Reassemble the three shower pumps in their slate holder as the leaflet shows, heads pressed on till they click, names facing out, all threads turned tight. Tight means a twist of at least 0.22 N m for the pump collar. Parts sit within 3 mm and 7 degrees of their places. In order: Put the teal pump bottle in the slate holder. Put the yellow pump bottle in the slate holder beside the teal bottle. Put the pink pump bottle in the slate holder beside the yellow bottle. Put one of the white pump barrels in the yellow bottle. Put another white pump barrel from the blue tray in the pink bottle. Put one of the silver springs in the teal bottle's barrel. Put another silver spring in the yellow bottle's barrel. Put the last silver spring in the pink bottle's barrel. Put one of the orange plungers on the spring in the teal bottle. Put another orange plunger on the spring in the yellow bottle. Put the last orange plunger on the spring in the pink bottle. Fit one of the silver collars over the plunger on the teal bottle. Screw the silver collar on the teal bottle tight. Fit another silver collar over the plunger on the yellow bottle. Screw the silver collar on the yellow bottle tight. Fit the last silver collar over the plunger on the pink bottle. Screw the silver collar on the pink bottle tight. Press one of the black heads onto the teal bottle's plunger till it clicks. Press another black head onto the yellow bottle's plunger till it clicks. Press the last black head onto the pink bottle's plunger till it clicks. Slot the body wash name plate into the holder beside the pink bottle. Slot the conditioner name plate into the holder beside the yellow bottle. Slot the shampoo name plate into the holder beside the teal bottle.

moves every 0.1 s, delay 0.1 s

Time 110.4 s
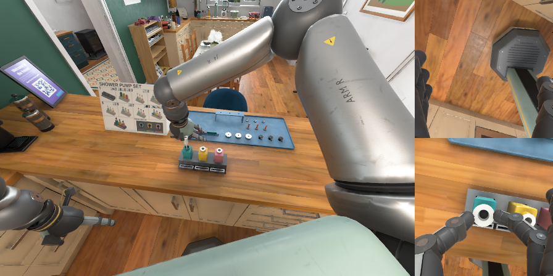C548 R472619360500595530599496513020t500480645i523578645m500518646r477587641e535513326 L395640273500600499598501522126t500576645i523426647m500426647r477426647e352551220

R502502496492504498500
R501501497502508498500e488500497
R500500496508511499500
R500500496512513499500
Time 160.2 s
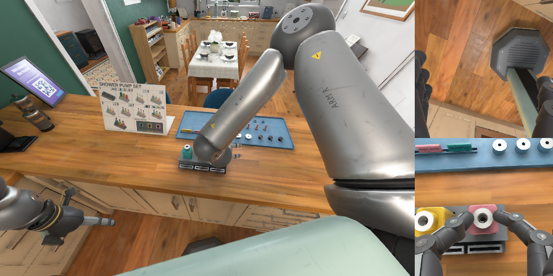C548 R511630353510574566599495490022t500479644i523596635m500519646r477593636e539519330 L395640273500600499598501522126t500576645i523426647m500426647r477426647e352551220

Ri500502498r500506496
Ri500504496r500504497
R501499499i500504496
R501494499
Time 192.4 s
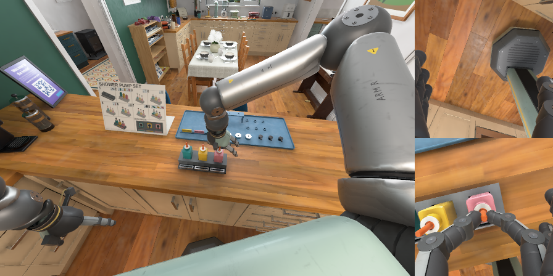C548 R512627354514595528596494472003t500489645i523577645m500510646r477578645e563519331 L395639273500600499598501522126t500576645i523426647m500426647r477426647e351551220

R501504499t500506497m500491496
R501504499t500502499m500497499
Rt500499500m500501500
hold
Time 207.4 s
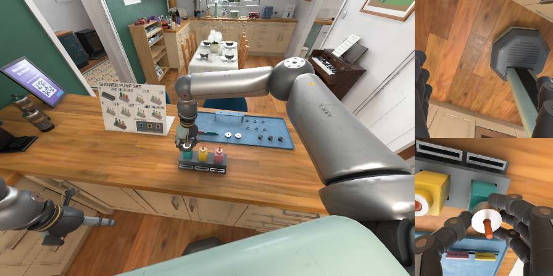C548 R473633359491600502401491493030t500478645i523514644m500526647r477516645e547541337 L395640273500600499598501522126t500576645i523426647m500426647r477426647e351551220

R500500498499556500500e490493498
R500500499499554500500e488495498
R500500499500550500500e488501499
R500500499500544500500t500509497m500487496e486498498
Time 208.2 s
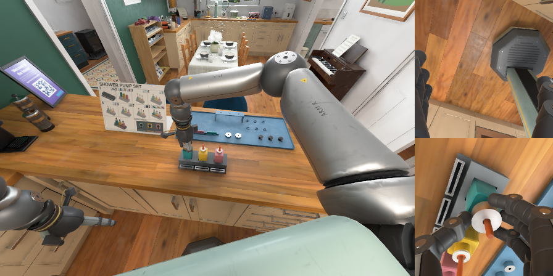C548 R472633359499600509461491592032t500477645i523514644m500527647r477516645e541538337 L395640273500600499598501522126t500576645i523426647m500426647r477426647e352551220

Rt500499500r500501500
Rt500497500i500504500m500503500r500503500
Rt500493500i500510501m500506499r500509500
Rt500490500i500514502m500509499r500513501
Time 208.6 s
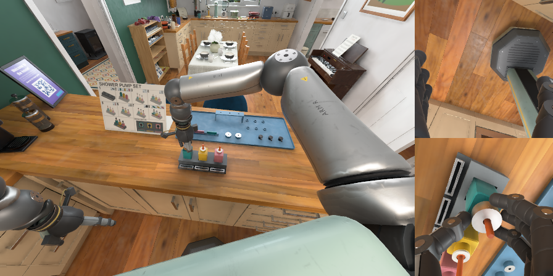C548 R472633359499600509461491592035t500475645i523516644m500528647r477518645e541537336 L395639273500600499598501522126t500576645i523426647m500426647r477426647e352551220

Rt500492500i500513502m500505500r500512501
Rm500501500
Ri500505501m500498500
R501499499m500497500
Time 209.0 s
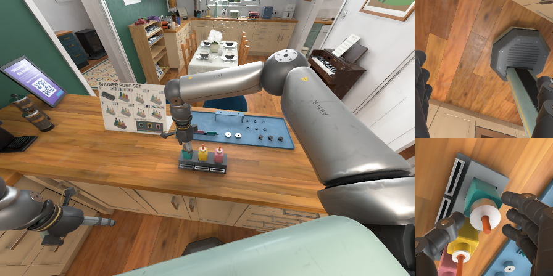C548 R472633359499600509461491592051t500467645i523530646m500535647r477531646e541537336 L395639273500600499598501522126t500576645i523426647m500426647r477426647e352551220

hold
R501499499500498500500
R502499499500486500500
R503499499500472500500
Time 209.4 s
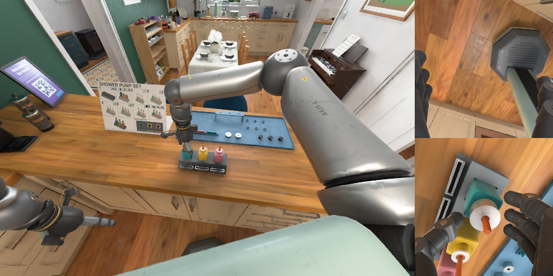C548 R472633359498600509458491590049t500466645i523532647m500533647r477532646e541537336 L395639273500600499598501522126t500576645i523426647m500426647r477426647e352551220

R503499499500458501500
R503499500500448501500e505488498
R503499501500444500500
R502499501500443500500
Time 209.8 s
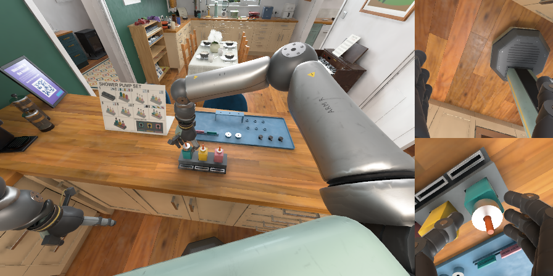C548 R473633359493600505411491545049t500466645i523532647m500532647r477532646e544534336 L395639273500600499598501522126t500576645i523426647m500426647r477426647e352551220

R502499500500444500500e495488496
R502499501500444501500
R502499501500443500500
R501500501501444500500e482488493
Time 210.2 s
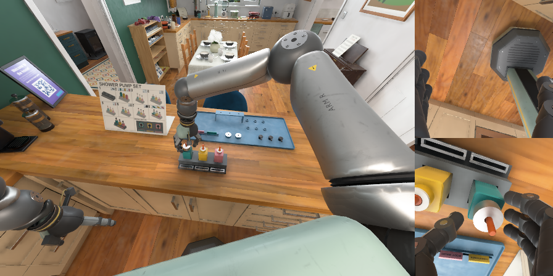C548 R473633360492600497407491464049t500466645i523532647m500532647r477532646e542528334 L395640273500600499598501522126t500576645i523426647m500426647r477426647e352551220

R500500500501444500500
R500499500500443500500
R500499500500443500500
R500499501501443501500e482501496
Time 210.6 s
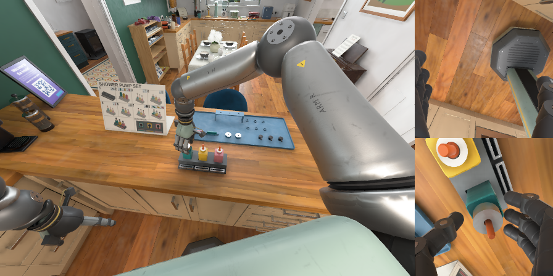C548 R473633360497600492465491407049t500466645i523532647m500532647r477532646e534523331 L395639273500600499598501522126t500576645i523426647m500426647r477426647e352551220

R499499500501444501500e490512502
R499500499501444500500e491516503
R500500498501444500500e488510500
R499499497501444500500e488505498
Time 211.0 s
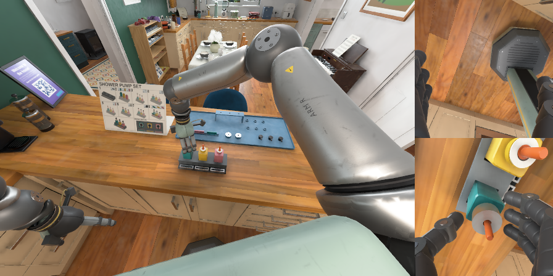C548 R472633360503600492547492412049t500466645i523532647m500532647r477532646e529525330 L395640273500600499598501522126t500576645i523426647m500426647r477426647e352550220

R499499497501443500500e490502497
R500500497501444501500t500502500i500498500m500498500r500499500e492498497
R501499497501448501500t500505500i500494500m500494500r500495500e496498498
R502499498501456500500t500508500i500491500m500491500r500492500
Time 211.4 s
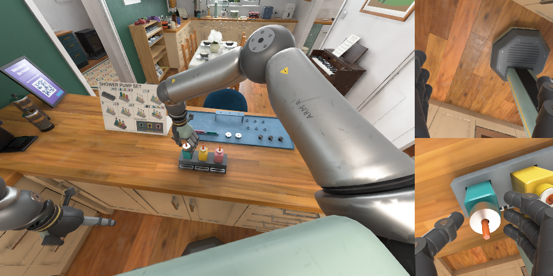C548 R472633360508600498597492476047t500467645i523531647m500532647r477531646e526526329 L395640273500600499598501522126t500576645i523426647m500426647r477426647e352551220

R502499498500474500500t500511500i500489500m500489500r500489500
Rt500512500i500489500m500489500r500489500
Rt500510500i500494500m500494500r500494500
R501500499500500500500t500499499i500495499m500500499r500496500
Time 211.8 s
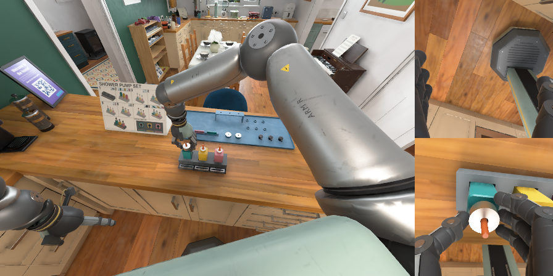C548 R472632360508600500599492508031t500475646i523519647m500524648r477520646e525523328 L395639273500600499598501522126t500576645i523426647m500426647r477426647e352550220

R502500499t500504498i500498499m500494498r500499500
Rt500509497i500496499m500491497r500497499
Rt500516495i500494498m500489497r500495498
R501499499500503501500t500517495i500494498m500488497r500494498
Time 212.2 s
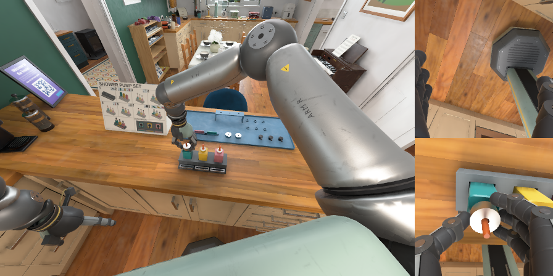C548 R472633360508600500599492508030t500476645i523515646m500524647r477517646e525523328 L395639273500600499598501522126t500576645i523426647m500426647r477426647e352551220

R501499500500514500500t500515495m500486496
R502500500500528500500m500483495
R502500501500542500500
R502499501500551500500m500482495r500497499
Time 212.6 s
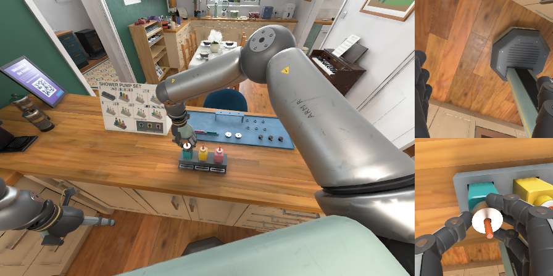C548 R472633360508600498597492479029t500479644i523511644m500526648r477514645e526525330 L395639273500600499598501522126t500576645i523426647m500426647r477426647e352551220

R503499501500554500500
R503499501500556500500
R503499501499556500500
R503499500499556500500
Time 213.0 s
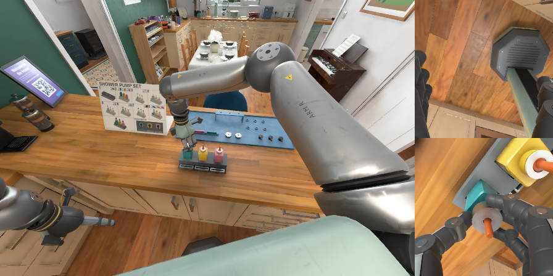C548 R472633360504600493551492414029t500479644i523511644m500526648r477514645e531533333 L395639273500600499598501522126t500576645i523426647m500426647r477426647e352550220

R504499500500555499500e511507504
R504499499500555499500e510504503
R503499499500556500500e512503503
R503499499500556500500
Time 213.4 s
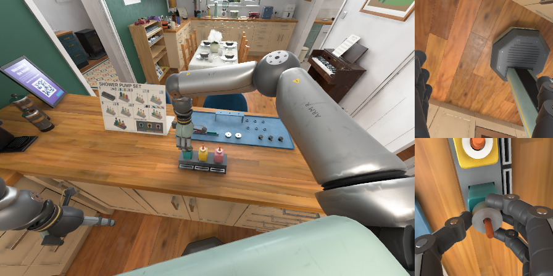C548 R473633360498600492472492404029t500479644i523511644m500526648r477514645e537537336 L395639273500600499598501522126t500576645i523426647m500426647r477426647e352551220

R503499499500556500500e512507503
R503499498499555500500e511503502
R503499497499556500500
R502499497500556500500e505503501
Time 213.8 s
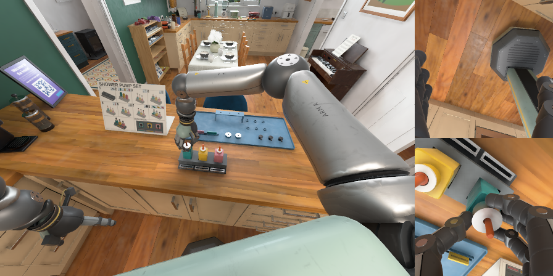C548 R473633360493600496410492457029t500479644i523511644m500526648r477514645e543539337 L395640273500600499598501522126t500576645i523426647m500426647r477426647e352551220

R502500497500556499500e503499500
R501499497500556499500e498495499
R501499497499557500500e495495499
R501499497499555500500e494497499
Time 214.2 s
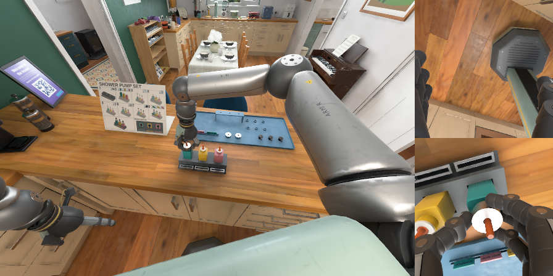C548 R473633359493600503408493538029t500479644i523511644m500526648r477514645e545540337 L395640273500600499598501522126t500576645i523426647m500426647r477426647e352551219

R501499497499551500500
R500499498500544500500t500510497i500499500m500486497e490502499
R501499498500527500500t500503499m500495499r500499500
Rt500499500i500501500m500501500r500501500
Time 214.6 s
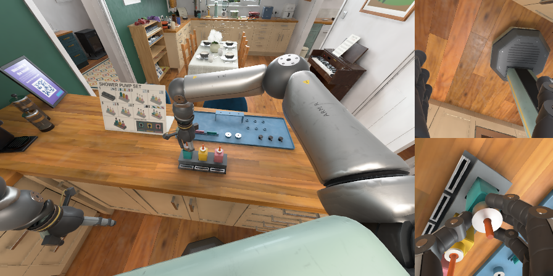C548 R473633359496600507453493588030t500479645i523511644m500526648r477514645e543539337 L395639273500600499598501522126t500576645i523426647m500426647r477426647e352550220

hold
Ri500502500m500501500r500501500
Rt500499500i500502500r500501500
Rt500497500i500504500m500503500r500504500
Rt500492500i500510501m500506499r500511501
Rt500490500i500516502m500508499r500514501
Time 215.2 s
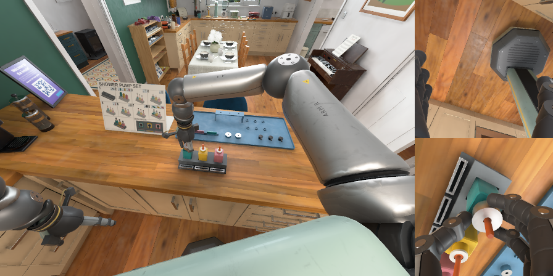C548 R473633359497600507456493590035t500476645i523513644m500529648r477516645e543539337 L395639273500600499598501522126t500576645i523426647m500426647r477426647e352551220

Rt500491500i500516502m500505499r500513501
Rm500502500
Rm500499500
Rt500499500i500503500m500498500
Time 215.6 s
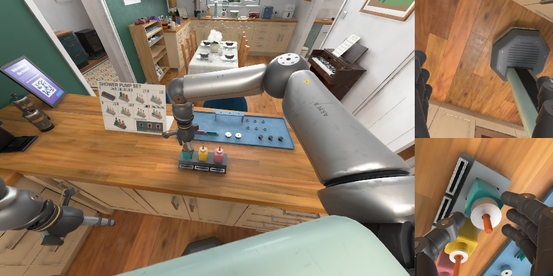C548 R473633359497600507456493590051t500467645i523530646m500535647r477530646e543539337 L395639273500600499598501522126t500576645i523426647m500426647r477426647e352551220

Rm500497499
R501499499500498500500
R502499500500486500500m500499500
R502499500500471500500
R503499500501456500500e500489498
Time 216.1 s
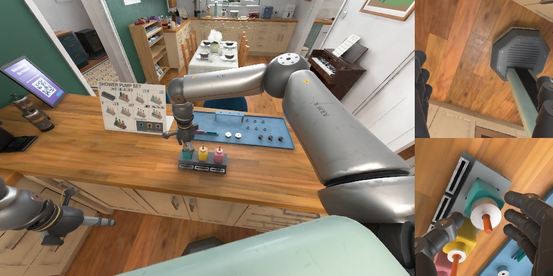C548 R473633359496600506449493586049t500466645i523532647m500533646r477532646e543539337 L395639273500600499598501522126t500576645i523426647m500426647r477426647e352551220

R503499500501447500500
R502499501500443501500
R501500501500442501500e495489497
R501500501501441500500
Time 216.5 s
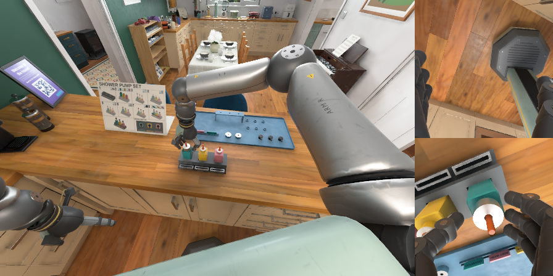C548 R473633359493600502405493529049t500466645i523532647m500533647r477532646e544534336 L395639273500600499598501522126t500576645i523426647m500426647r477426647e352551220

R501499501501441500500
R501499501500441501500e484487494
R500499500500442501500
R500499500501442500500
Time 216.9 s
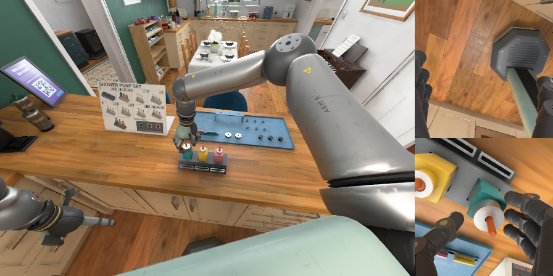C548 R473634360494600495417492445049t500466645i523532647m500533647r477532646e539528334 L395640273500600499598501522126t500576645i523426647m500426647r477426647e352551220

R500499500501442500500
R500499500501442501500e475487488
R500499499500443501500
R500499498500444500500e484501495
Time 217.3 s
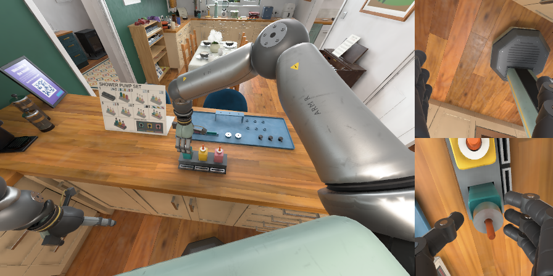C548 R472633361499600492489492401049t500466645i523532647m500533647r477532646e530522329 L395640273500600499598501522126t500576645i523426647m500426647r477426647e352551220

R499499498501442501500e493512503
R500501498501442501500e498517506
R501500499501442500500t500501500i500499500m500498500r500499500e497513504
R501499498500446500500t500505500i500495500m500495500r500496500e495507501
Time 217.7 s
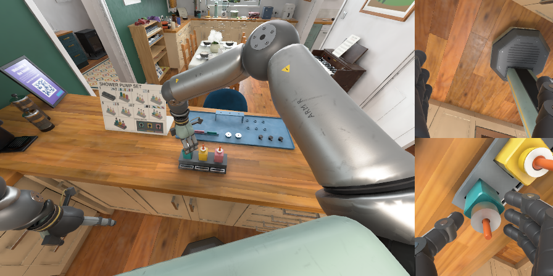C548 R472633360505600494567492426049t500466645i523532647m500533647r477532646e527524329 L395640273500600499598501522126t500576645i523426647m500426647r477426647e352550220

R500499497500452500500t500508500i500492500m500492500r500492500
R500500496501470500500t500511500i500489500m500490500r500490500e496499498
R501499498501489500500t500512500i500489500m500489500r500489500e499502500
Rt500502500i500499500m500499500r500499500
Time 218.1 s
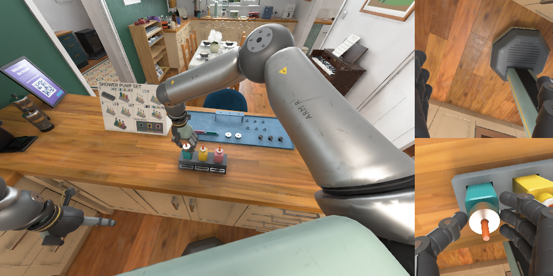C548 R472633360508600499598492483035t500473645i523525647m500526647r477525646e525525329 L395640273500600499598501522126t500576645i523426647m500426647r477426647e352551220

Rt500504498i500500499m500497498r500500499
Rt500511495i500498498m500493497r500498498
Rt500521491i500491497m500487496r500492497
R501499499500501500500t500527487i500487496m500482494r500488496
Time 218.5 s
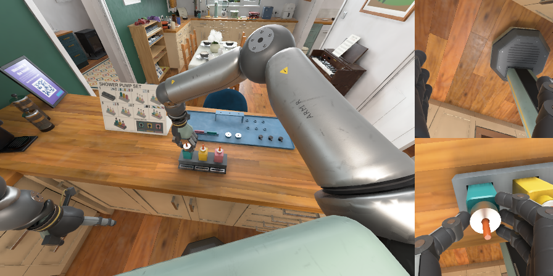C548 R472633360508600499598492484031t500476644i523521646m500525647r477521645e526525329 L395640273500600499598501522126t500576645i523426647m500426647r477426647e352550220

R501498499500511500500t500524489i500490497m500479493
R502498500500525500500t500523489i500492497m500473491r500490497
R503499501500538501500t500523490i500495499m500471491
R503499501500546500500
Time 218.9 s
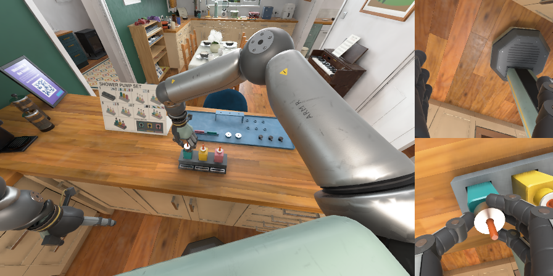C548 R472633360508600497594492467029t500482642i523511643m500528647r477515644e527527330 L395640273500600499598501522126t500576645i523426647m500426647r477426647e352551220

R503499501500550500500m500470490r500493498
R502499500500552500500
R503499500500552500500
R503499500499552500500t500524489i500495498m500469490r500493498e512514506
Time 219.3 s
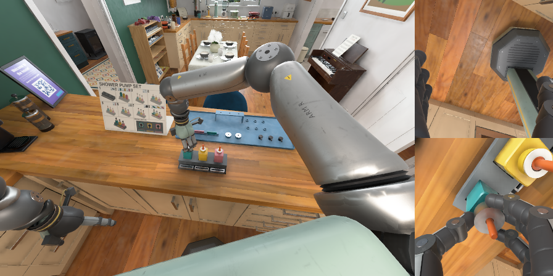C548 R472633360504600493549492413029t500482643i523511643m500528647r477513643e531534333 L395640273500600499598501522126t500576645i523426647m500426647r477426647e352551220

R503499500499552500500
R503499500500551500500e512504503
R504499499500552500500
R503498498500552500500e513505503
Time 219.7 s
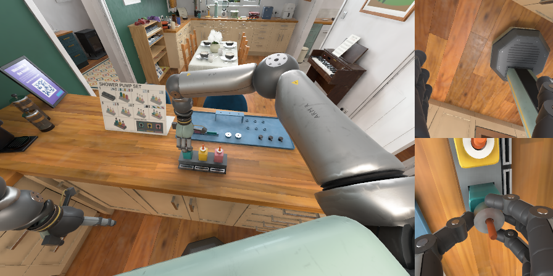C548 R473634360498600492474492404029t500482643i523510643m500528647r477512644e538538336 L395640273500600499598501522126t500576645i523426647m500426647r477426647e352551220

R503499498500552499500e510503502
R503499498500551499500
R503500498500552500500e509506502
R503500497500552500500e506501501
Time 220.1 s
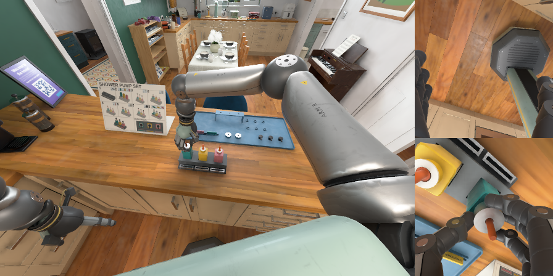C548 R473633360494600496414492449029t500482643i523510643m500528647r477512644e544540337 L395640273500600499598501522126t500576645i523426647m500426647r477426647e352551220

R502499497499552500500e502498500
R501499497499552500500e497497499
R501499498500552499500e494494498
R501499498500551499500
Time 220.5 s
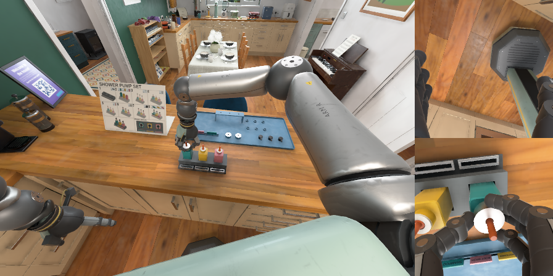C548 R473634359492600501403492523029t500482643i523510643m500528647r477512644e546540337 L395640273500600499598501522126t500576645i523426647m500426647r477426647e352551220

R501499499500546500500t500525488m500467488r500491496e492498499
R500499499499540500500i500502501e490494498
R501499500499531500500i500506503m500466487r500488495
R502499501500524500500i500508504r500491496
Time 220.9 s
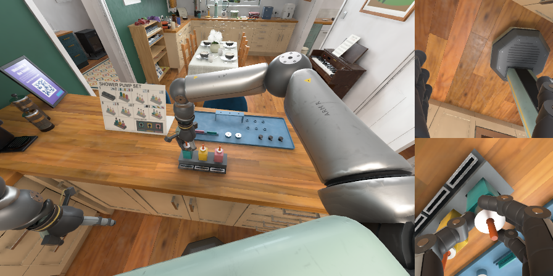C548 R473633359495600505438493578028t500482643i523502640m500529648r477512644e543538337 L395639273500600499598501522126t500576645i523426647m500426647r477426647e352550220

R502499501500517500500
R503500500500511500500i500511506r500489496
R502500500500507500500
hold
